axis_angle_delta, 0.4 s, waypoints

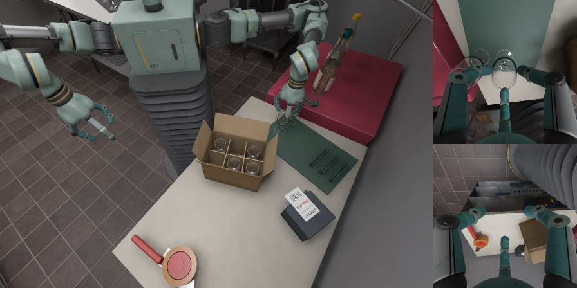R 390 -184 260, 2 21 -98, -35 92 19, 75, tips 0 -45 146, 40 23 146, -39 23 146. L 255 478 126, 0 0 -100, 94 -35 0, 51, tips 0 33 146, 29 -17 147, -29 -17 146. Base. Camera 800 198 754, -55 -2 -83, 5 100 -6

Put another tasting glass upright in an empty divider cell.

right position: 0.0 0.0 0.0; gripper: 7.5; index: 0.0 0.0 0.0; middle: 0.0 0.0 0.0
left position: -0.1 0.0 -0.1; rotation: 0.57 -0.56 0.60 0.1; gripper: 4.3; thumb: 0.0 -0.4 0.1; index: -0.5 0.3 0.0; middle: 0.3 0.2 0.0
base: 0.0 0.0 0.0
